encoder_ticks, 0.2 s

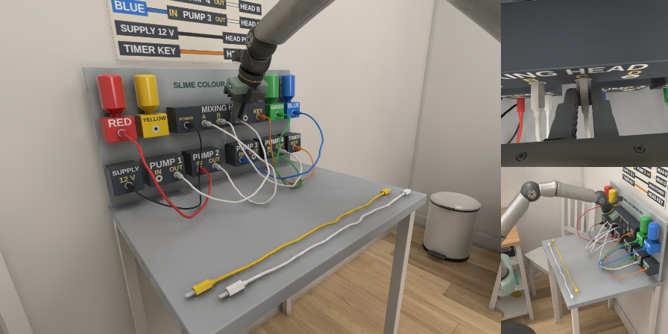R joints -1 39 -6 71 9 38 -9, 780 -29 208, 55 0 -84, 1 -100 0, 13. Torso joints 432. Camera 127 422 287, 76 -58 -28, -61 -79 -4
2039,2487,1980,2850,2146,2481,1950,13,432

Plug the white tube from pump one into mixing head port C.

2039,2485,1980,2854,2146,2480,1950,25,432
